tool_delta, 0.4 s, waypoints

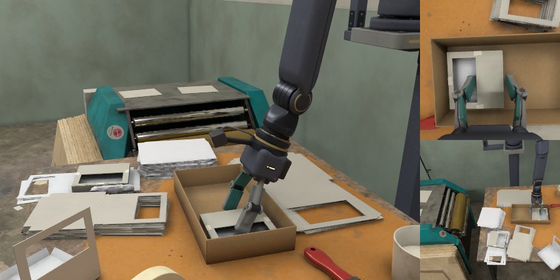R 48 377 661, -39 91 -11, -27 0 96, 62. Camera 402, 0 34 94, 100 0 0

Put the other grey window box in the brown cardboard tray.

R518502463
